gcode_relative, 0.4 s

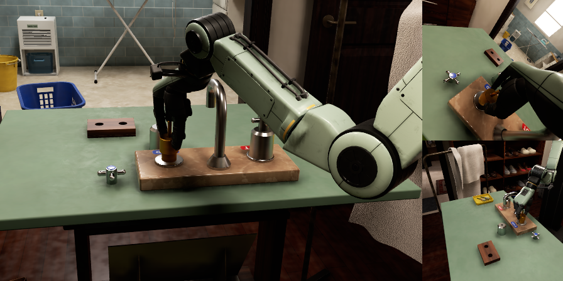R 697 92 890, -1 0 -100, 100 -10 -1, 24, tips 19 28 148, 20 89 149, 8 53 77, -13 50 69. Base. Camera -119 558 1278, 76 -53 -39, -56 -83 4

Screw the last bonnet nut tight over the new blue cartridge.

G91 G1 X-0.5 Y0.1 Z-0.2 A0.3 B-0.3 C31.6 S21.2
M100 (thumb) -0.3 3.2 0.2
M100 (index) -1.0 -3.5 1.0
M100 (middle) 0.0 -1.3 13.5
M100 (ring) -0.7 -1.8 10.8
